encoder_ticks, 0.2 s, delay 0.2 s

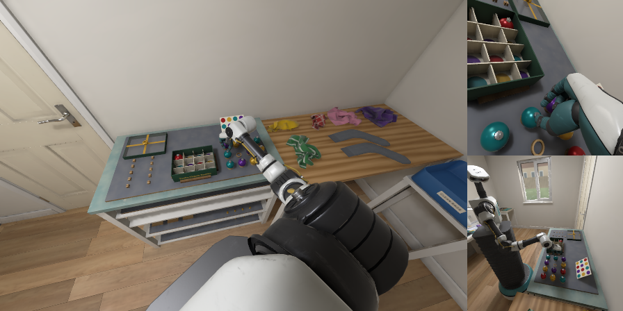R joints 18 34 84 42 -66 -15, 521 -429 91, 1 0 -100, 98 18 1, 7, tips 15 31 124, 16 63 126, 6 44 74, -10 40 66, -21 39 59. Torso joints 447. Base. Head -42 49. Camera 49 -59 717, 49 -44 -75, -67 -74 0
2247,2430,3005,2521,1294,1881,7,15,31,124,16,63,126,6,44,74,-10,40,66,-21,39,59,447,0,0,2048,1571,2603

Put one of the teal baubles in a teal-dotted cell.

2239,2431,2992,2528,1312,1870,7,15,32,124,16,61,126,6,44,74,-10,40,66,-21,39,59,447,0,0,2048,1571,2603
